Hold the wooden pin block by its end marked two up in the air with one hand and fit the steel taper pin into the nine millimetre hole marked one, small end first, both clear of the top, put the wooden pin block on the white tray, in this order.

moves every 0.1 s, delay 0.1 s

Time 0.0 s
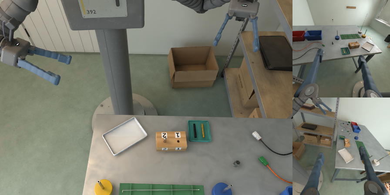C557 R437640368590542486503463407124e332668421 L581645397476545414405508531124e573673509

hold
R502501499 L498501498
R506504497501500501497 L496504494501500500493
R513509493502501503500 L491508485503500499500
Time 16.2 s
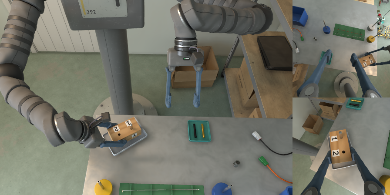C557 R476696337553579529547500412059e380655374 L529651341500583444400500500070e598627414

R499509502500501500500
R499512502
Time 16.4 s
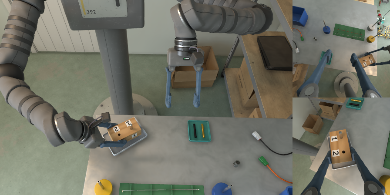C557 R476697337553579529547501412059e381655374 L529651341500583444400500500070e598627414

R499511501
R500509500
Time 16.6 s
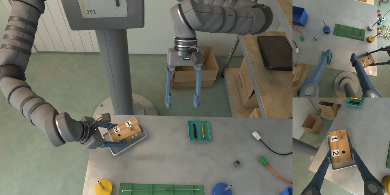C557 R476699337553580528546501411059e380658376 L529651341500583444400500500070e598627414

R500506500
R500503500500500499500
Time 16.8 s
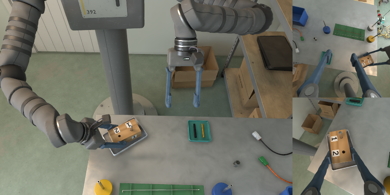C557 R476701337553580528546501411059e381658376 L529651341500583444400500500070e598627414

hold
hold
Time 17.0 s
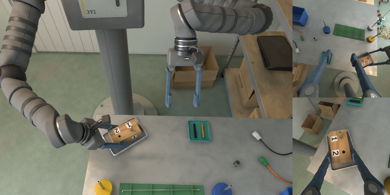C557 R476701337554579529546500411059e380658376 L529651341500583444400500500070e598627414

R500501500500500501510
R500500500500500501513
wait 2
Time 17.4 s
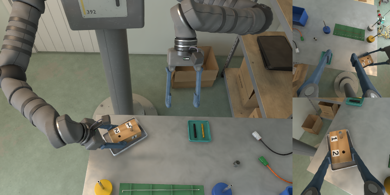C557 R476701337554579529546501411059e381658376 L529651341500583444400500500070e598627414

hold
hold
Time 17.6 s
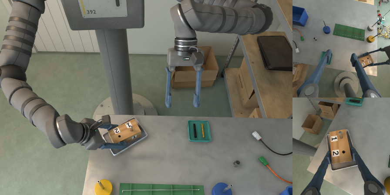C557 R476701337554579529546501411072e381658376 L529651341500583444400500500070e598627414

hold
R500499500500500500504
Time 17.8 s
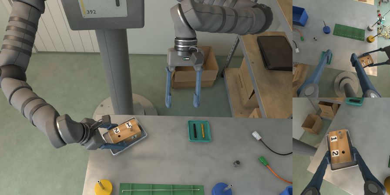C557 R476701337554579529546501411072e381658376 L529651341500583444400500500070e598627414

R498495499
R496491498500500500509
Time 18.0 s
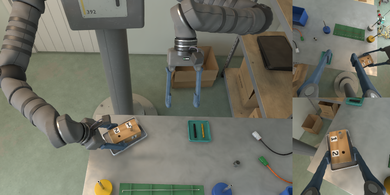C557 R476701337554579529546501411076e381658376 L529651341500583444400500500070e598627414

R492480495
R487470493500500500507
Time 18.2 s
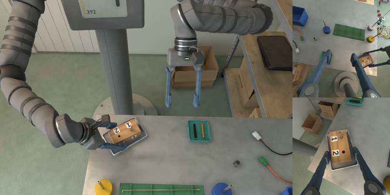C557 R475699337554579529546501411085e380657376 L529651341500583444400500500070e598627414

R482460490
R478453488500500500506
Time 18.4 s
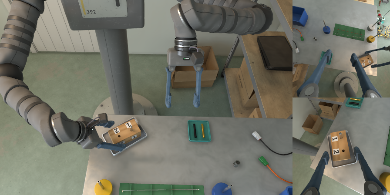C557 R473695336554579528546501411092e379655375 L529651341500583444400500500070e598627414

R475450486
R475450487e487472493
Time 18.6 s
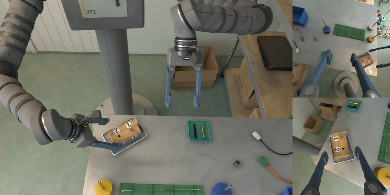C557 R469685333554580528546500411098e375647373 L529651341500583444400500500070e598627414

R479459489
R485470492
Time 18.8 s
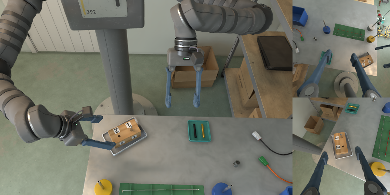C557 R464676331554579528546500411098e373643372 L529651341500583444400500500070e598627414

R491483495
R496492498500500500503
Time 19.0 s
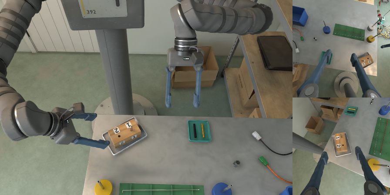C557 R462671330554579528546500411098e372640371 L529651341500583444400500500070e598627414

hold
R500500500
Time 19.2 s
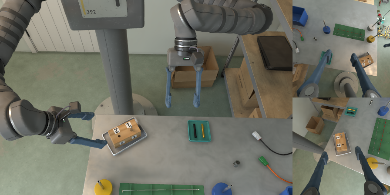C557 R461670330554580528546500411098e372640371 L529651341500583444400500500070e598627414

hold
hold
